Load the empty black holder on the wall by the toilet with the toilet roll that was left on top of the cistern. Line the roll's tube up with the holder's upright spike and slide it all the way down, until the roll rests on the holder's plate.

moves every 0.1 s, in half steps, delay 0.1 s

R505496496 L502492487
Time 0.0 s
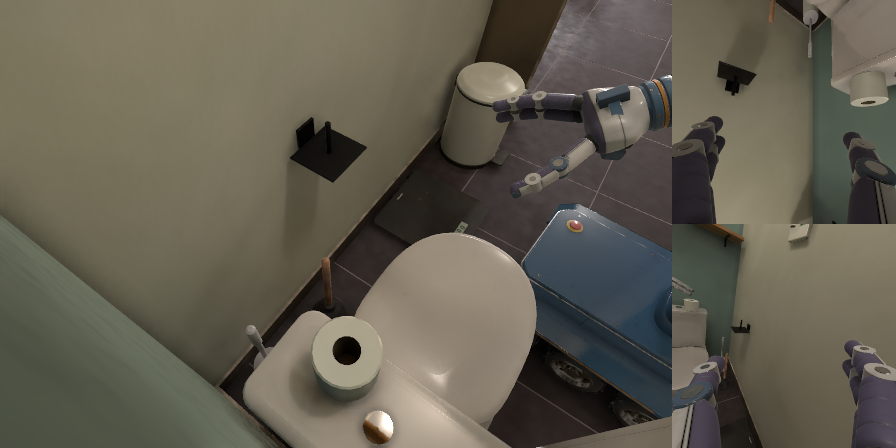C555 R653585525404505472472469591126t500425646i512574647m488574647e724512499 L559598348413549509491501400126t500575645i512426647m488426647e592514286

R508504503 L502502487e458470558
R506518502e474548496 L501512488e472492542
R504534498e472564495 L499528487e478514534
R505542496e472574495 L501538486e469516547
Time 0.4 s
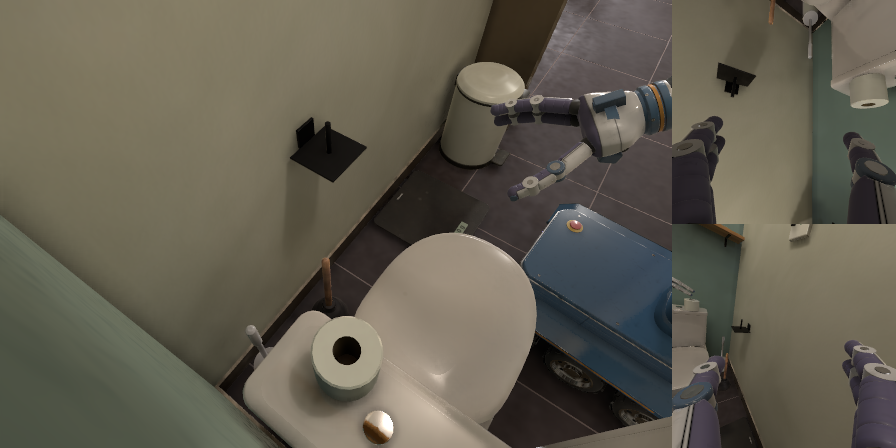C555 R653588526404506472472469591126t500425646i512574647m488574647e723514499 L559601348413549509491502400126t500575645i512426647m488426647e590514289

R505546496e472576495 L502542487e468518551
R504540498e474570496 L501534488e486528522
R506526499e474556496 L500520490e491518516
L501500488e486494522
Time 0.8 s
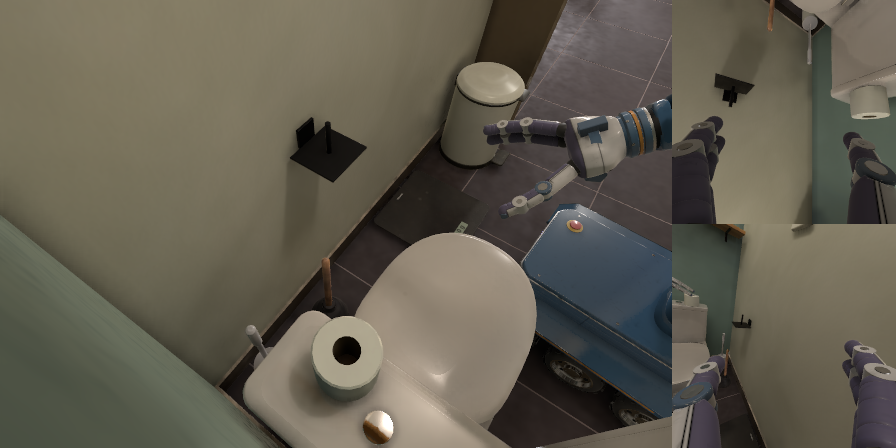C555 R653598526404506472472469591126t500425646i512574647m488574647e723523499 L559611348413549509491501400126t500575645i512426647m488426647e589523290

Le479478532
hold
hold
hold
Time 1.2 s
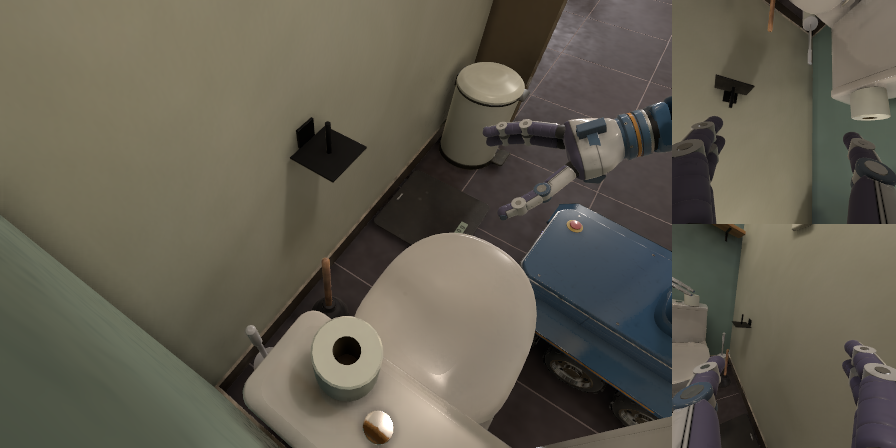C555 R653598526404505472472469591126t500425646i512574647m488574647e723525499 L559611348413549509491502400126t500575645i512426647m488426647e590525289

L498494486503498500500
L496494485507496500500
L491492481515490503500
L487492473521484505500
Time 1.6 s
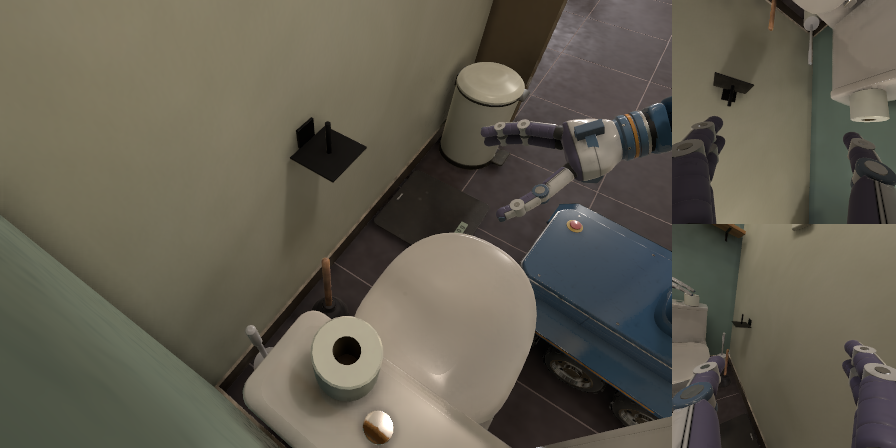C555 R653598526404505472472469591126t500425646i512574647m488574647e723525499 L558611348413549508493505400126t500575645i512426647m488426647e589524291

L480490466528476505500
L475490462534470507500
L472490457540466509500
L472490457543464509500
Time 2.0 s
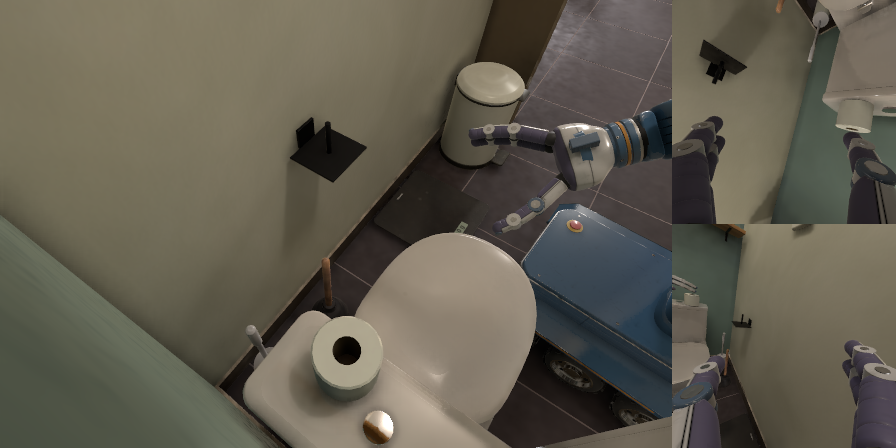C555 R653598525404505472472469591126t500425646i512574647m488574647e723525499 L554611343410543502510526404126t500575645i512426647m488426647e587523294

L470490456543464509500
L470488456545464510500
L471488455545464510500
L471488455546464511500
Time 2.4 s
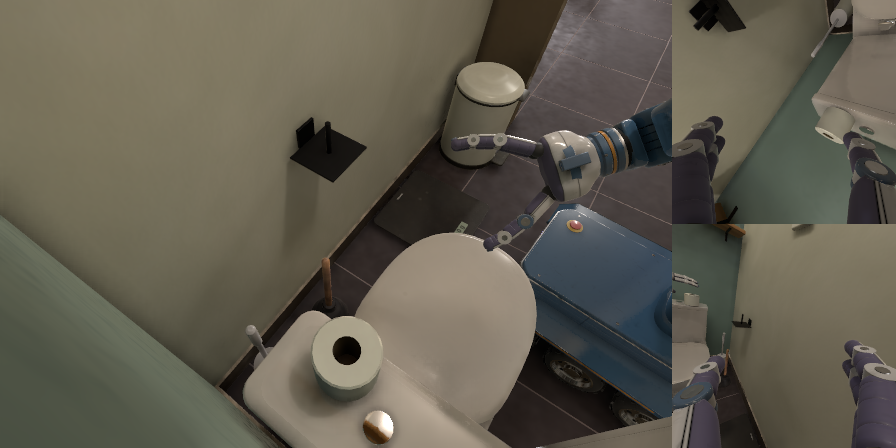C555 R653598526404505472472469591126t500425646i512574647m488574647e723525499 L547610336408539491530555422126t500575645i512426647m488426647e586522296

L473488456546464511500
L473490456545464513500
L473490456543464512500
L474490457543466512500
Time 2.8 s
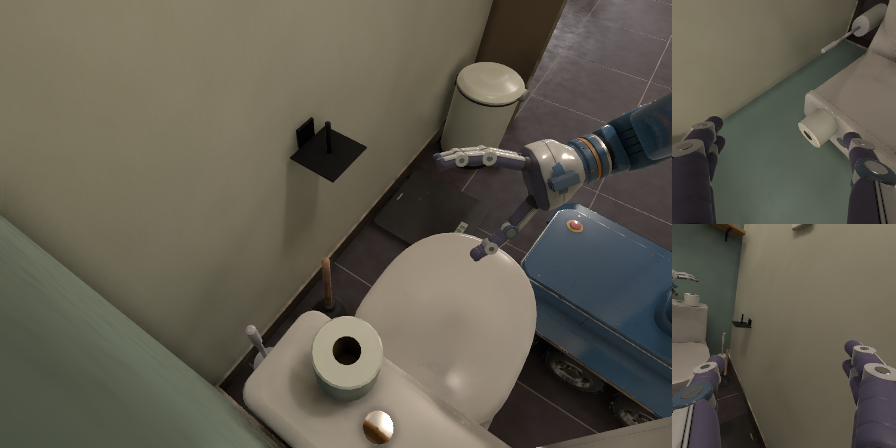C555 R653598526404505472472469591126t500425646i512574647m488574647e723525499 L541610329409536480541578453126t500575645i512426647m488426647e586521295

L474490457545464513500
L475490455543466512500
L474490457542466513500
L476492458542464513500
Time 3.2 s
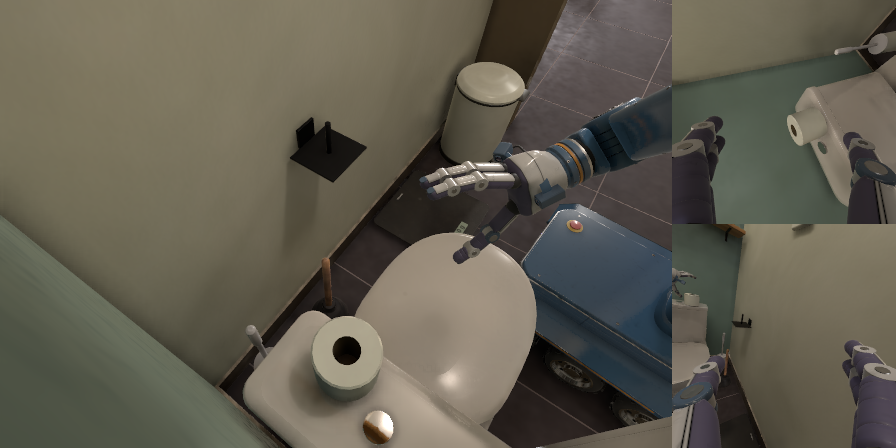C555 R653598526404505472472469591126t500425646i512574647m488574647e723525499 L535610323412537469542590491126t500575645i512426647m488426647e587520294

L476492458544464514500
L478490459543464516500
L479492458543464516500
L479492460541466515500
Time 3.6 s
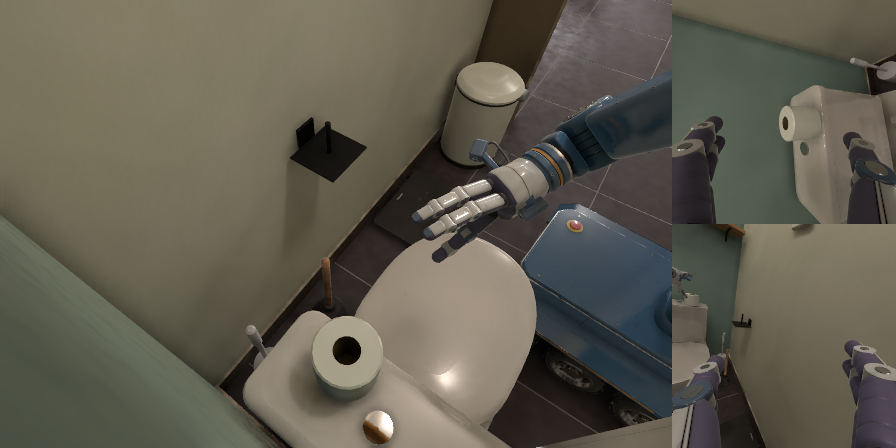C555 R653598526404505472472469591126t500425646i512574647m488574647e723525499 L529610316418539459529591529126t500575645i512426647m488426647e587519293

L478494459541464515500
L479494460541464515500
L478492462543464516500
L481492462543464516500
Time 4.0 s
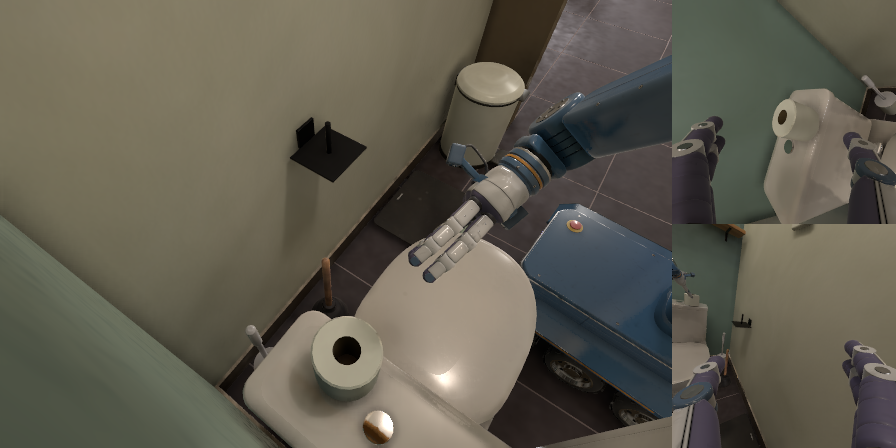C555 R653598526404505472472469591126t500425646i512574647m488574647e723525499 L524611311425545451509579560126t500575645i512426647m488426647e588518293

L481494462540462516500
L481494462540462516500
L481494464538464515500
L482496463540462516500
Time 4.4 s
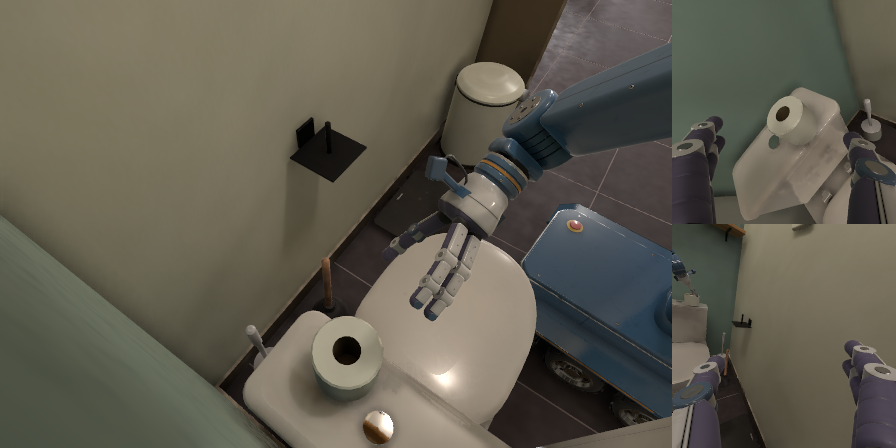C555 R653598526404505472472469591126t500425646i512574647m488574647e723525499 L519612306433552447482558580126t500575645i512426647m488426647e588517292

L484496461540462516500
L484496464539464518500
L487498466537464517500
L491498469536466516500
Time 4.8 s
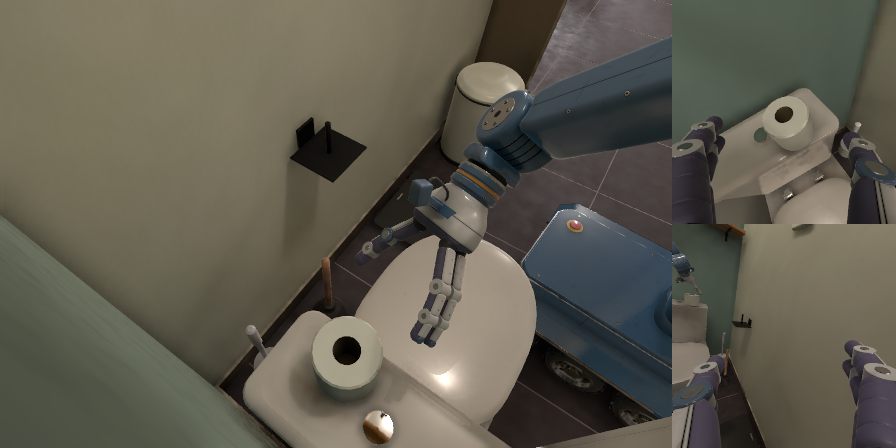C555 R653598526404505472472469591126t500425646i512574647m488574647e723525499 L514614301441560446455530584126t500575645i512426647m488426647e589517291

L494498474531472512500
L498498476526476511500
L501496478520480510500
L502494480515484506500
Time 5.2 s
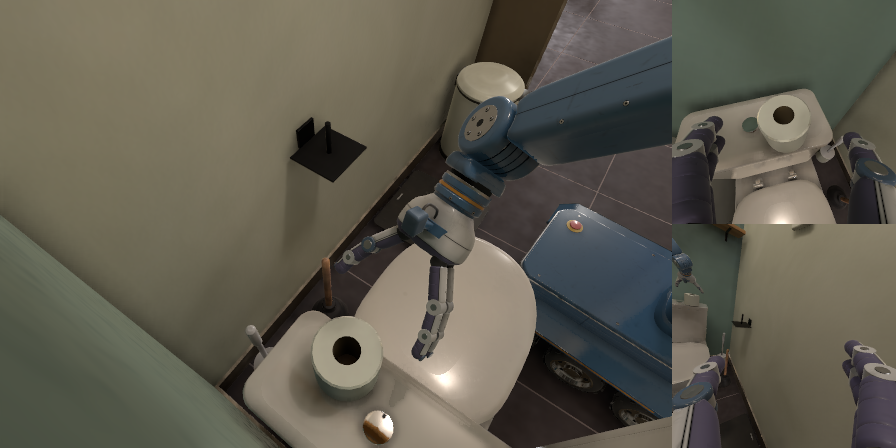C555 R653598526404505472472469591126t500425646i512574647m488574647e723525499 L511616298446567449437508577126t500575645i512426647m488426647e589517291

L506492482509490504500
L506490485508494503500
hold
hold
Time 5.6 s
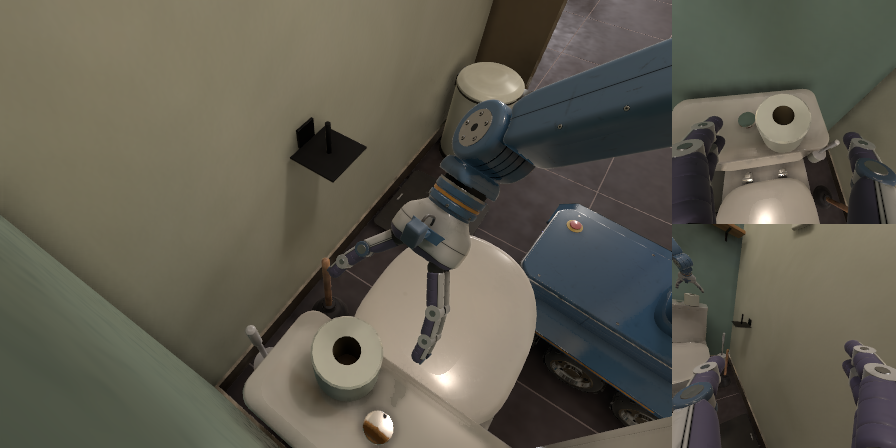C555 R653598526404505472472469591126t500425646i512574647m488574647e723525499 L510617298448569451432500573126t500575645i512426647m488426647e590518290

L511490485
hold
hold
hold
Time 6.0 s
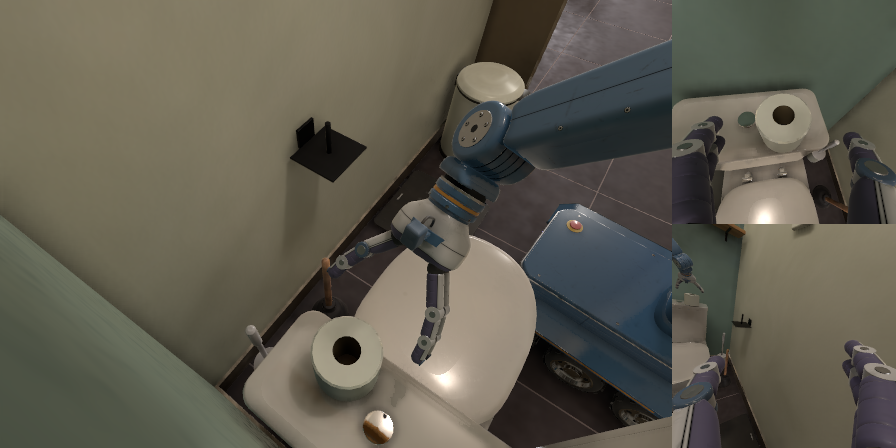C555 R653598526404505472472469591126t500425646i512574647m488574647e723525499 L510617297448569451432500573126t500575645i512426647m488426647e590518290

hold
L512486487
L513484485
hold
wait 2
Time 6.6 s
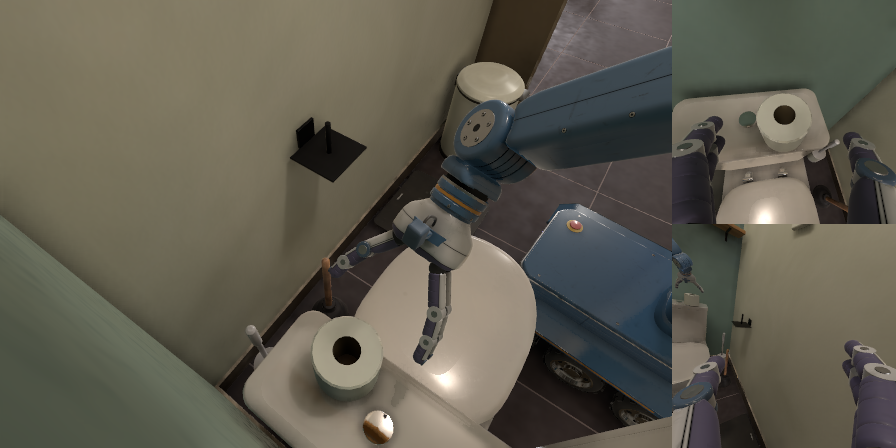C555 R653598526404505472472469591126t500425646i512574647m488574647e723525499 L511617297448569451432501573126t500575645i512426647m488426647e591519289

L507494483
L502502480
L494518474
L488532472
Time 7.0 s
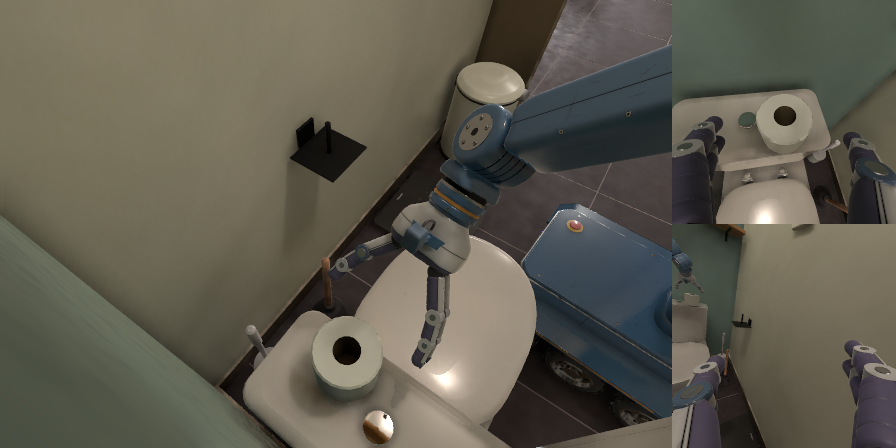C555 R653598526404505472472469591126t500425646i512574647m488574647e723525499 L510618296447569451432500573126t500575645i512426647m488426647e589518291

L484544471
L481548472
L484544474
L489536477500502500500
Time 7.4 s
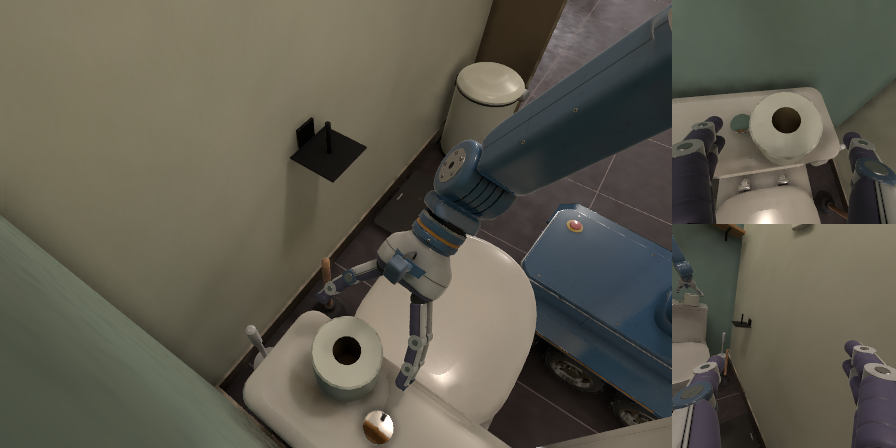C555 R653598526404506472472469591126t500425646i512574647m488574647e723525499 L506628292447569450432500573126t500575645i512426647m488426647e581518306

L494530478
L495524479500500500500
L497516483
L501510488
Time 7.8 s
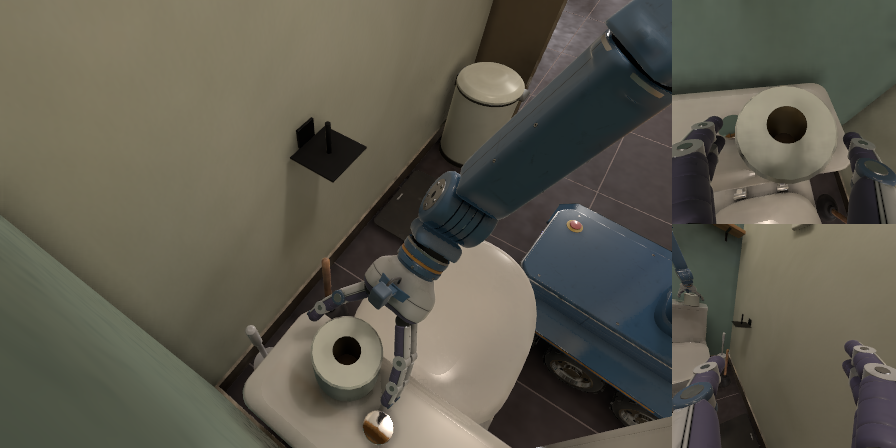C555 R653598526404506472472469591126t500425646i512574647m488574647e723525499 L502636289447569451432500574126t500575645i512426647m488426647e578525315

L506502492500500500500
hold
L509492494
hold
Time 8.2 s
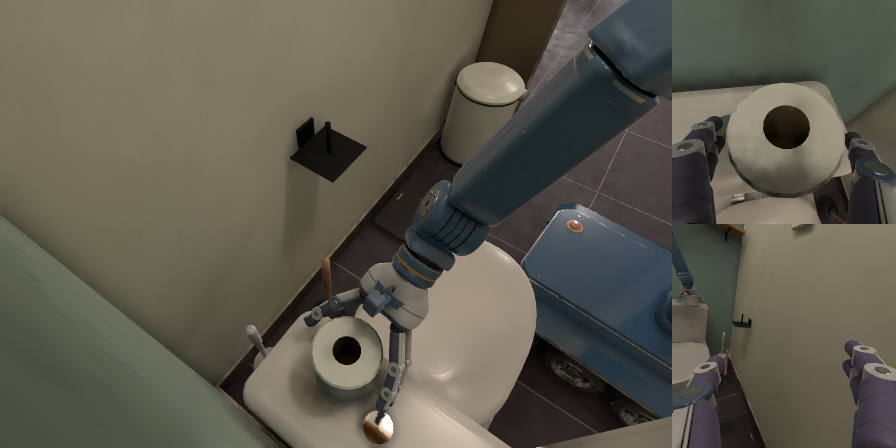C555 R653598526404505472472469591126t500425646i512574647m488574647e723525499 L501638288447570452432500574126t500575645i512426647m488426647e578528317

Lt500495500i500506500m500506500
Lt500488500i500512500m500512500
Lt500488500i500512500m500512500
Lt500490500i500511500m500511500
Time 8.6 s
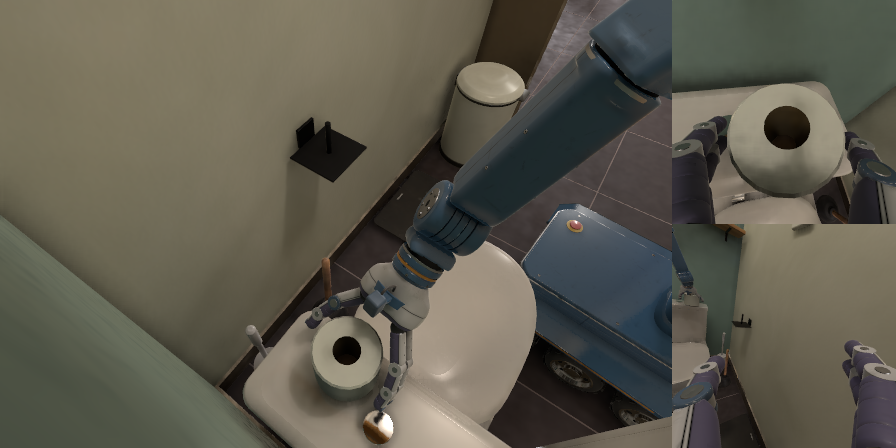C555 R653598526404505472472469591126t500425646i512574647m488574647e723525499 L501638288447570452432500574120t500569646i512433647m488433647e578528317

Lt500493500i500511500m500511500
Lt500495500i500511500m500511500
Lt500495500i500511500m500511500
Lt500494500i500511500m500511500
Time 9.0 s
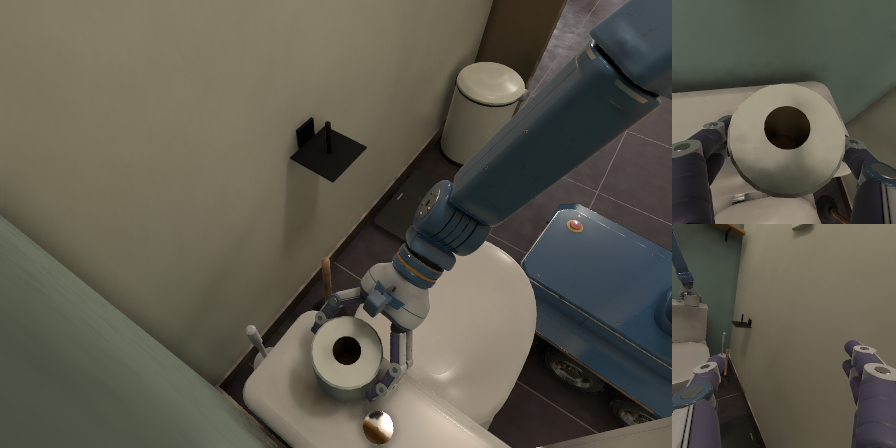C555 R653598526404505472472469591126t500425646i512574647m488574647e723525499 L501638288447570452432500574094t500558646i512447647m488447647e578528317

Lt500501500i500500499m500499500
Lt500499501i500501500m500499500
Lt500494501i500503500m500502500
Lt500492501i500506501m500506500
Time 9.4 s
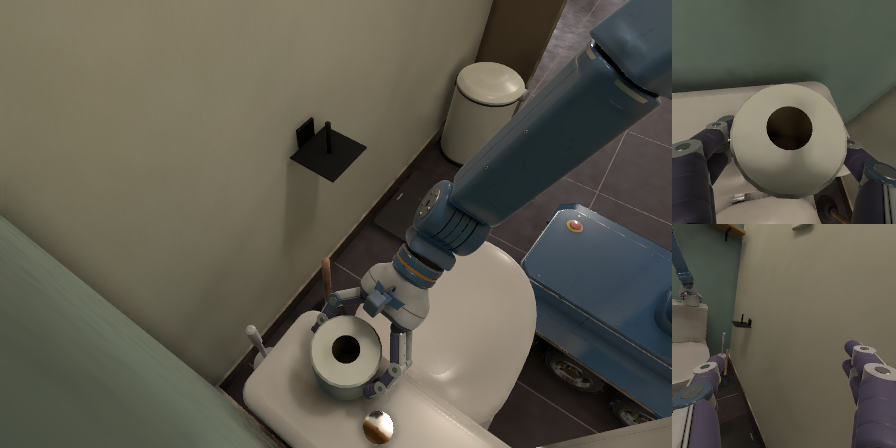C555 R653598526404505472472469591126t500425646i512574647m488574647e723525499 L501638288447570452432500574092t500558646i512449646m488450647e578528317

Lt500492500i500510500m500510499
L509488494t500490500i500511500m500510500
L510478497
L507462500
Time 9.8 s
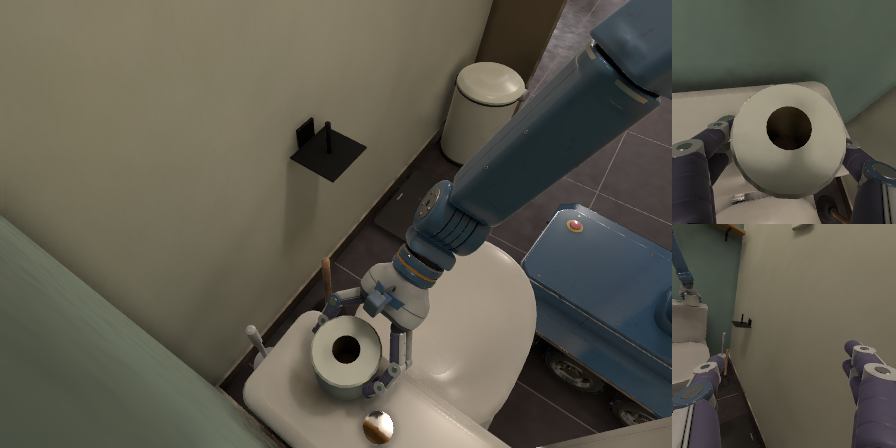C555 R653598526404505472472469591126t500425646i512574647m488574647e723525499 L501637288447570452432500574087t500556646i512451647m488453646e578527316

L508448506
L506436522500502500500
L506428536500504500500
L502422556500510500500
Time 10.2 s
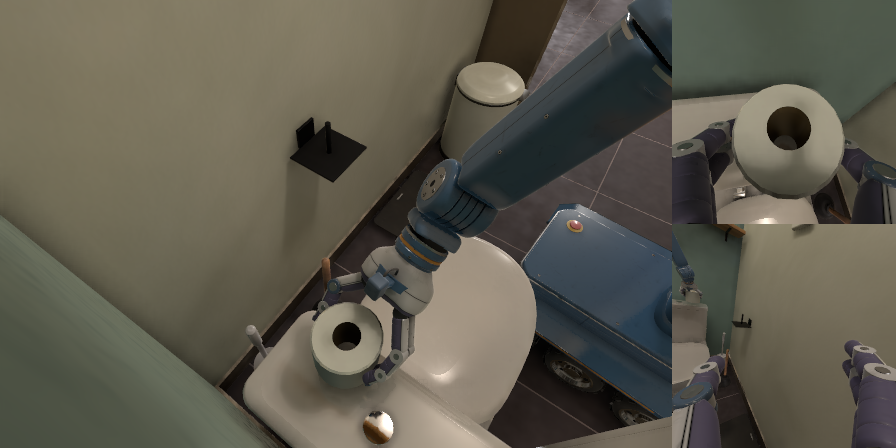C555 R653598526404505472472469591126t500425646i512574647m488574647e723525499 L501629291447570452433500574084t500554646i512452647m488454647e580520310

L503426568497518500500
L503434578497526500500
L502440583500534500500
L502448580500538500500
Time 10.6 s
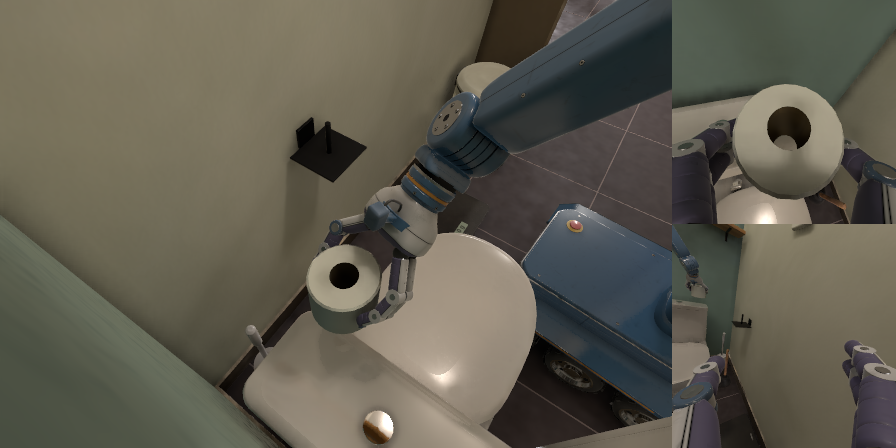C555 R653598526404505472472469591126t500425646i512574647m488574647e723525499 L501615307441569458442500582084t500554646i512453647m488454647e583512303

L502456576500538500500
R504496498 L503462578500538500500
L500464582500538500500
L501468584500540500500
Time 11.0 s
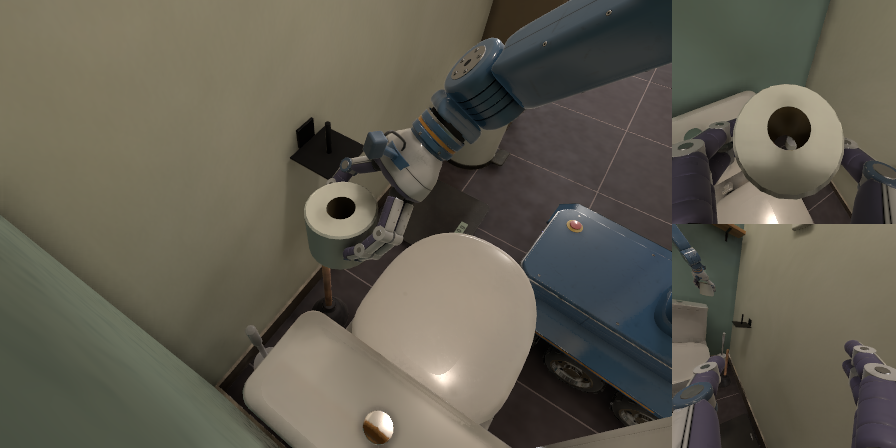C555 R653598526404505472472469591126t500425646i512574647m488574647e723525499 L500607325433570475466500594084t500554646i512453647m488454647e586508300

L500470582500540500500
L500476582500538500500
L498478582502538501500
L497482586502538501500
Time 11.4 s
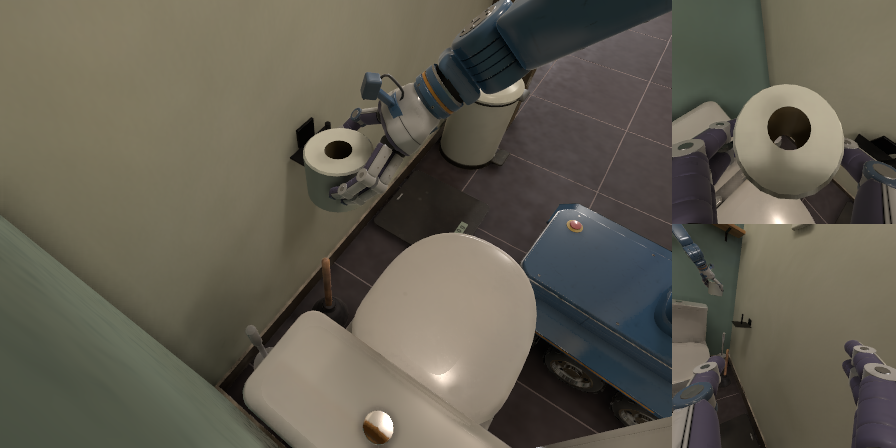C555 R653598526404505472472469591126t500425646i512574647m488574647e723525499 L499602345428570495493500600083t500554646i512453647m488454647e585502306

L496486588501540498500
L496490591501540498500
L495492590500538500500
L493498586502534501500
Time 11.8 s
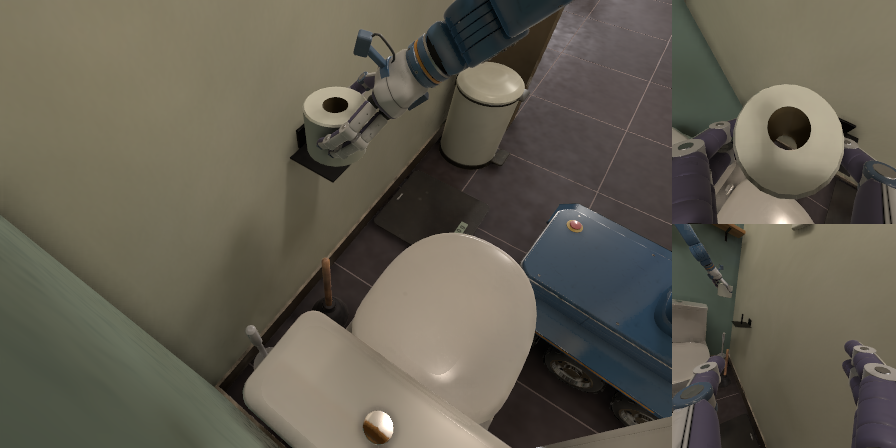C555 R653598526404506472472469591126t500425646i512574647m488574647e723525499 L498600366430570515521500598083t500554646i512453647m488454647e582498318

L494502580502528501500
L497506569500522500500
L498508565500516500500
L496514561503512500500
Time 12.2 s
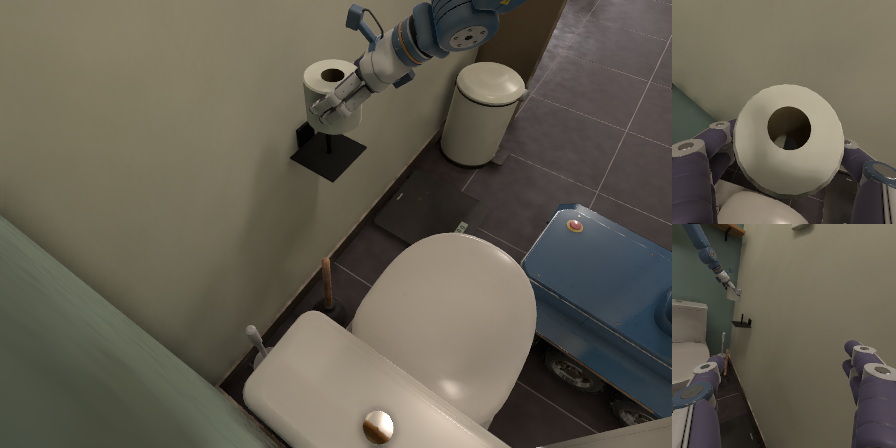C555 R653598526404506472472469591126t500425646i512574647m488574647e723525499 L497602384434570529540500592083t500554646i512453647m488454647e581497334

L497522559503508500500
L497532552
L499536546
L503536530
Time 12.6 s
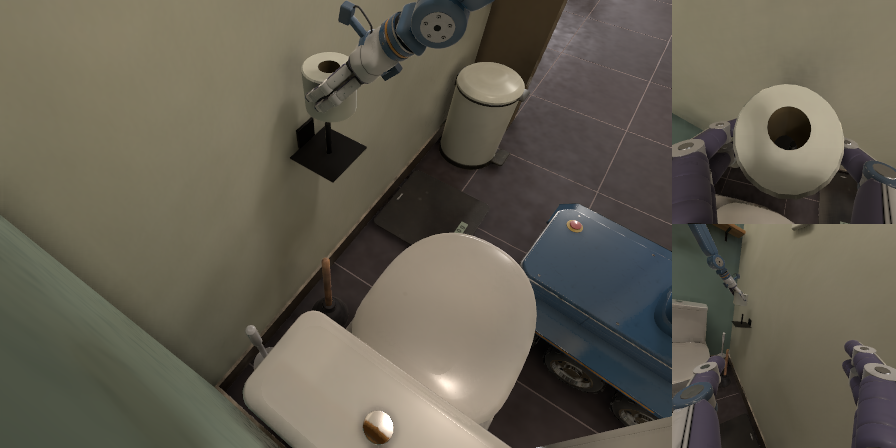C555 R653598526404506472472469591126t500425646i512574647m488574647e723525499 L495608397437570533546499589083t500554646i512453647m488454647e580503349

L506532516
L506522505
L507512500
hold
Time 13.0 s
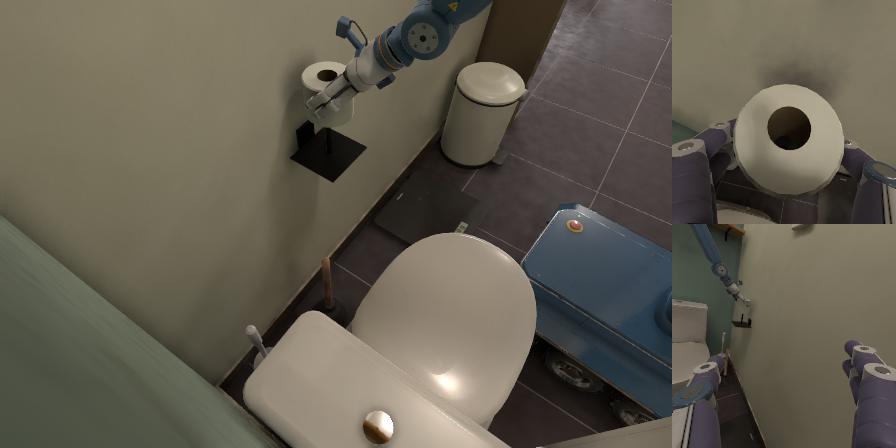C555 R653598526404506472472469591126t500425646i512574647m488574647e723525499 L494616402437570533546499589083t500554646i512453647m488454647e580510356

L510496497500502500500
L510494497
hold
hold
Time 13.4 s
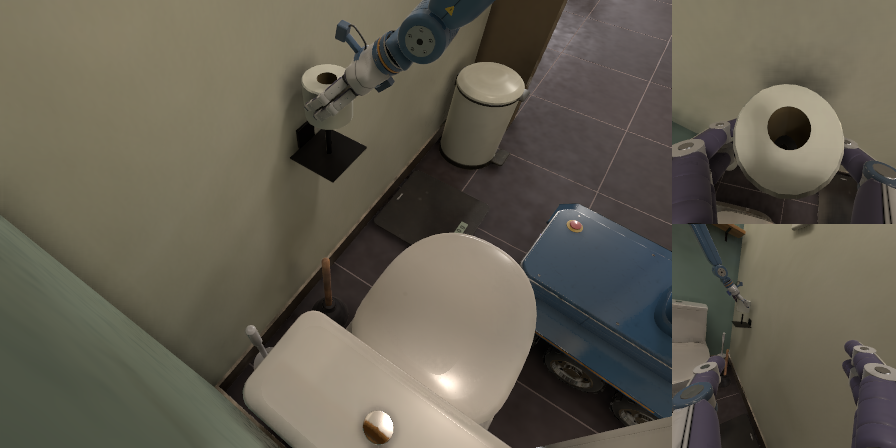C555 R653598526404505472472469591126t500425646i512574647m488574647e723525499 L494617402437570534547499588083t500554646i512453647m488454647e580512356

L510504497500500503500
L510514497
L508532499500500503500
L508544499
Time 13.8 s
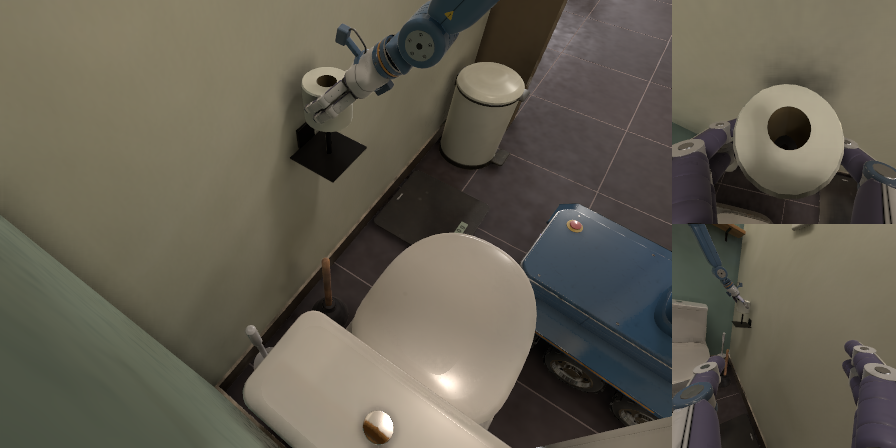C555 R653598526404505472472469591126t500425646i512574647m488574647e723525499 L494619402437569534547499588083t500554646i512453647m488454647e579513357

L511556498499500502500
L511560498
L513560499
L514554498
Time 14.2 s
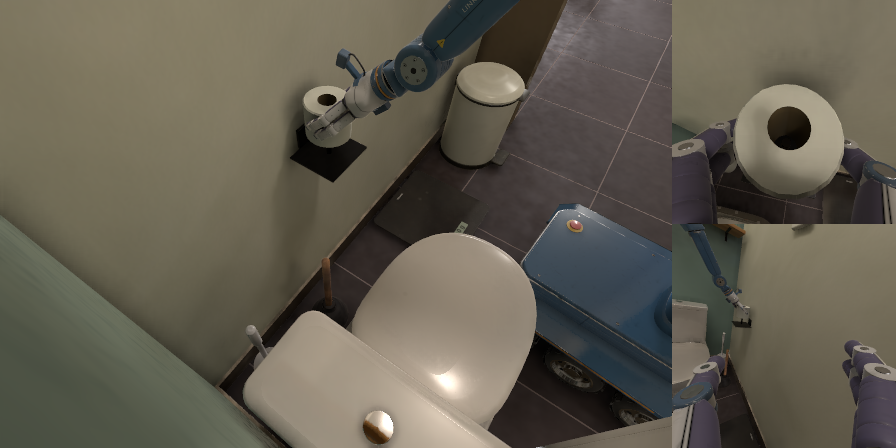C555 R653598526404506472472469591126t500425646i512574647m488574647e723525499 L494630402436569534547500588083t500554646i512453647m488454647e580524361

L514544498
L514532498
L515522496
L517512497
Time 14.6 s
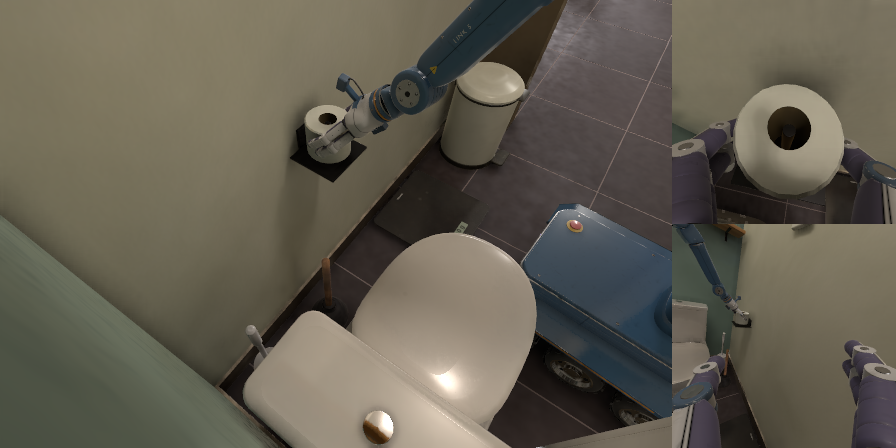C555 R653598526404506472472469591126t500425646i512574647m488574647e723525499 L493641402436569534547500589083t500554646i512453647m488454647e581535363

L517500497
hold
hold
hold
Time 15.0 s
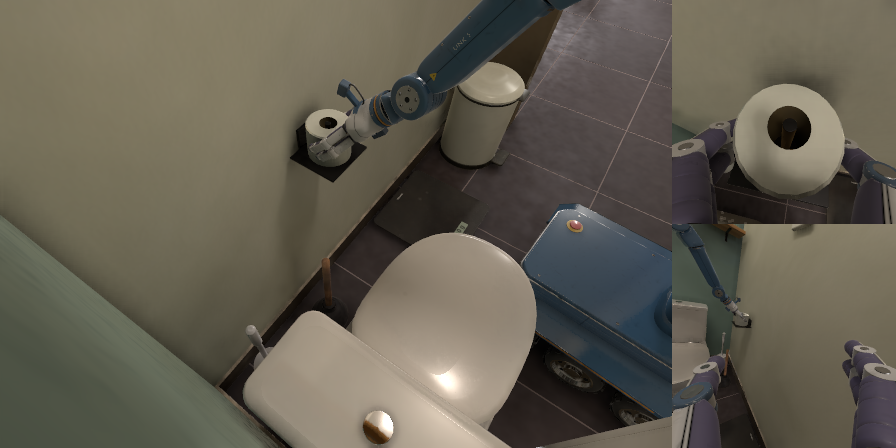C555 R653598526404505472472469591126t500425646i512574647m488574647e723525499 L494643402436569534546500589083t500554646i512453647m488455647e582538363

L515496496t500496500i500503500m500503500
L517492497t500501500i500500501m500499500
Lt500502500i500498500m500498500
L514490498t500504500i500496500m500496500
L515488496t500509500i500488500m500486500
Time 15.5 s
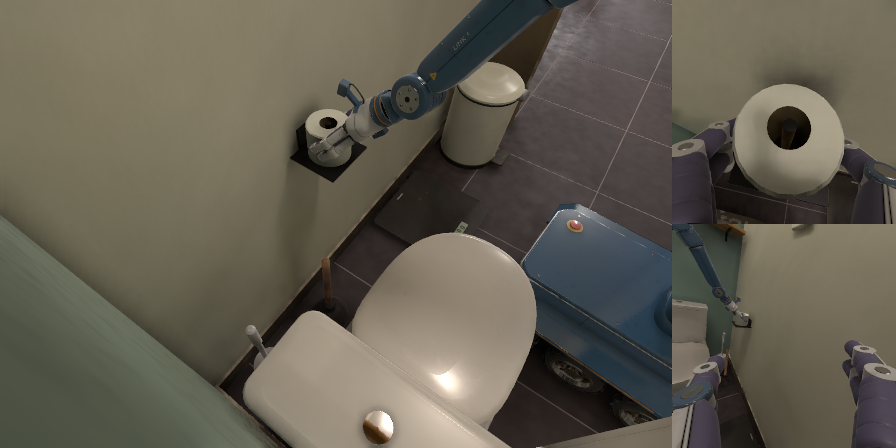C555 R653598526404505472472469591126t500425646i512574647m488574647e723525499 L494643402436569534546500589087t500556645i512451647m488453647e581537363

L519482494t500522498i500476499m500475499
L526476491t500514500i500478499m500477499
L528470488t500506501i500487499
L537460482t500502501m500496500
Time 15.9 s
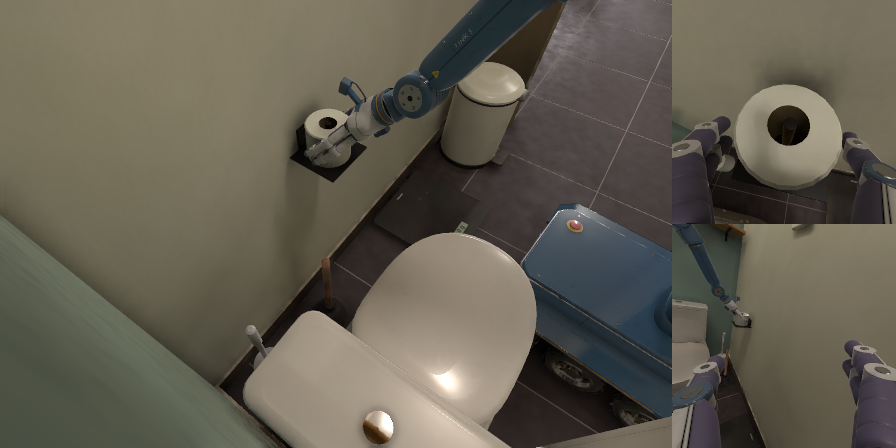C555 R653598526404505472472469591126t500425646i512574647m488574647e723525499 L495641401436569534547500589126t500574645i512430647m488430647e581534362

L545450478t500502500
L550446475500500500500t500501499
L551446473
L549448473
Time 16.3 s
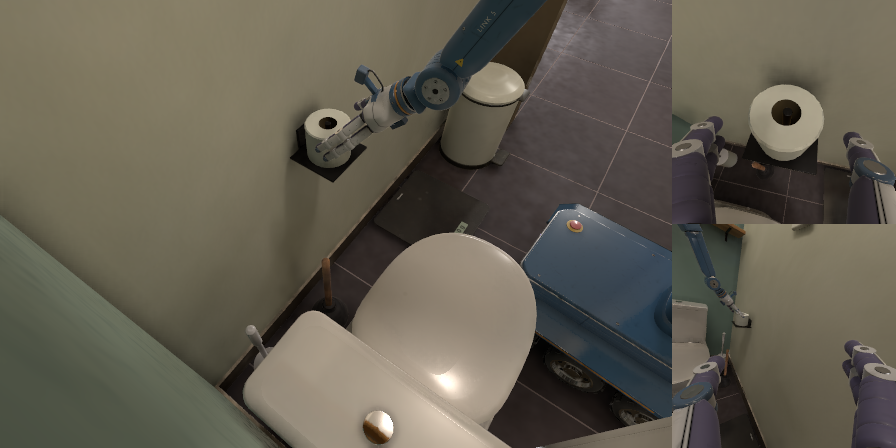C555 R653598526404505472472469591126t500425646i512574647m488574647e723525499 L502632397436569534546500589126t500575646i512426646m488426647e579520358

L545454475
L539460476
L532468479
L523476485
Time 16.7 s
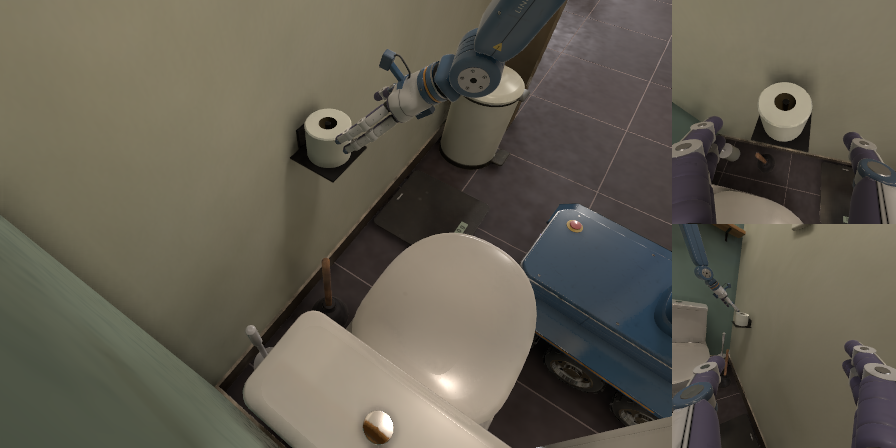C555 R653598526404505472472469591126t500425646i512574647m488574647e723525499 L511623393436569534546500589126t500575645i512426646m488426647e579508350

L515486489
L507492493
hold
hold
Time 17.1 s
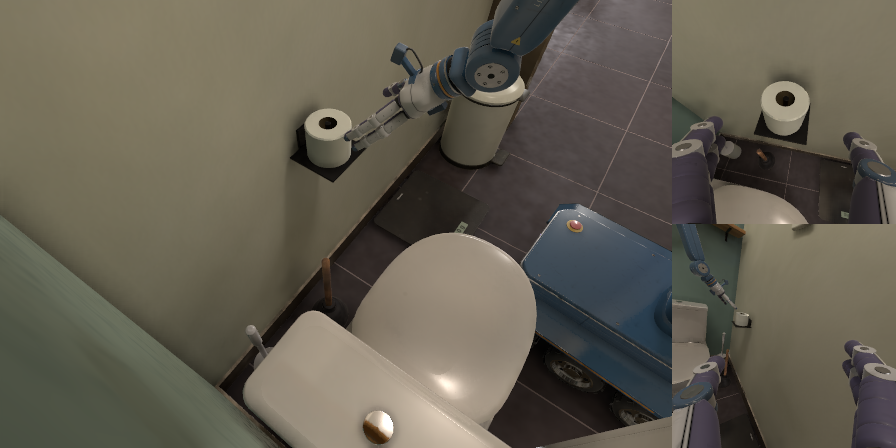C555 R653598526404505472472469591126t500425646i512574647m488574647e723525499 L515620391436569534546500589126t500575645i512426646m488426647e579505346

hold
hold
hold
L500496493
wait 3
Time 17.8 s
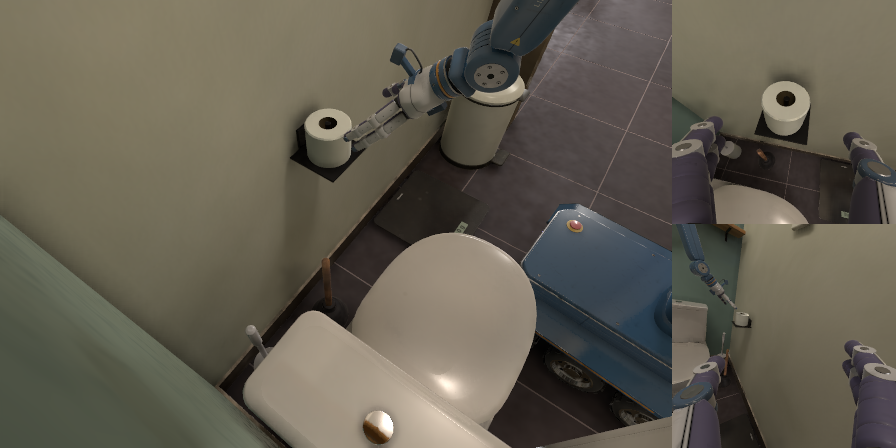C555 R653598526404505472472469591126t500425646i512574647m488574647e723525499 L514620391436569534546500589126t500575645i512426646m488426647e579505346

L502498497
hold
hold
hold
hold
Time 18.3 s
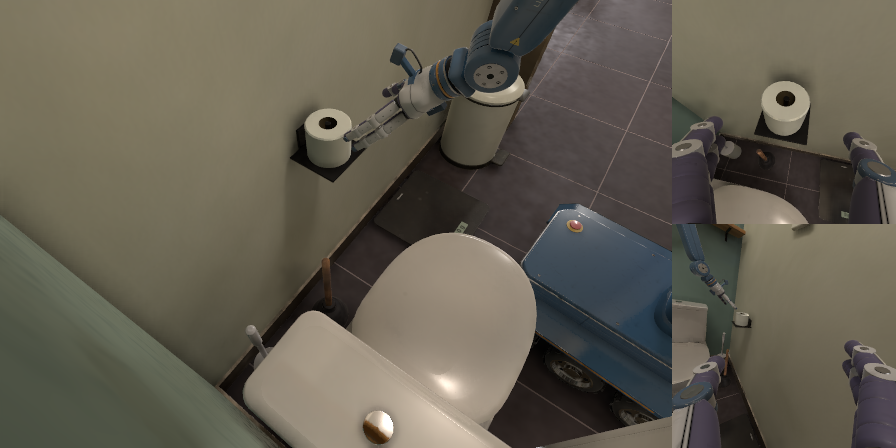C555 R653598526404505472472469591126t500425646i512574647m488574647e723525499 L514620391436569534546500589126t500575645i512426646m488426647e579505346

hold
hold
hold
hold
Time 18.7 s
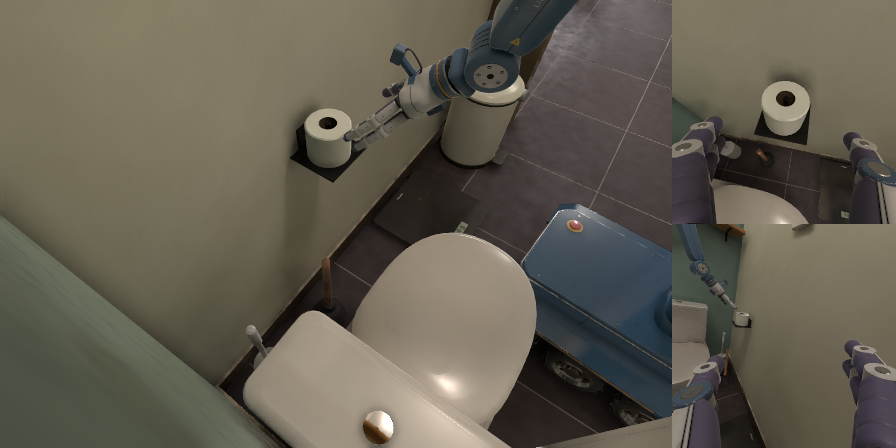C555 R653598526404505472472469591126t500425646i512574647m488574647e723525499 L514620391436569534546500589126t500575645i512426646m488426647e579505346

hold
hold
hold
hold
